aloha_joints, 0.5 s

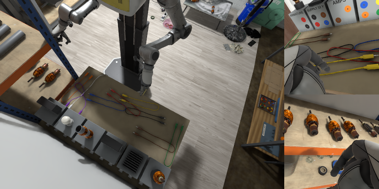R joints -34 11 -12 134 -12 -65 49, 326 -329 847, 12 17 -98, 82 -57 0, 13, tips 16 30 122, 18 72 124, 7 47 80, -11 44 71. L joints -31 26 -20 135 -14 -67 67, 339 324 859, 13 -19 -97, -82 -58 0, 68, tips 9 7 133, 16 -108 135, 7 -47 80, -11 -43 71. Torso joints 841. Base. Camera 739 484 1720, -38 -13 -92, -49 87 8
[-0.544, 0.452, -0.350, 2.350, -0.248, -1.174, 1.173, 0.66, 0.009, 0.007, 0.133, 0.016, -0.108, 0.135, 0.007, -0.047, 0.080, -0.011, -0.043, 0.071, -0.596, 0.197, -0.205, 2.338, -0.216, -1.127, 0.852, 0.13, 0.016, 0.030, 0.122, 0.018, 0.072, 0.124, 0.007, 0.047, 0.080, -0.011, 0.044, 0.071, 0.841, 0.000, 0.000, 0.000]

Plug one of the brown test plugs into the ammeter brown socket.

[-0.409, 0.535, -0.250, 2.419, 0.005, -1.237, 1.176, 0.38, 0.013, -0.013, 0.129, 0.016, -0.085, 0.127, 0.006, -0.047, 0.081, -0.010, -0.043, 0.072, -0.595, 0.197, -0.205, 2.337, -0.218, -1.126, 0.852, 0.13, 0.017, 0.029, 0.122, 0.018, 0.072, 0.124, 0.007, 0.047, 0.079, -0.011, 0.044, 0.070, 0.841, 0.000, 0.000, 0.000]
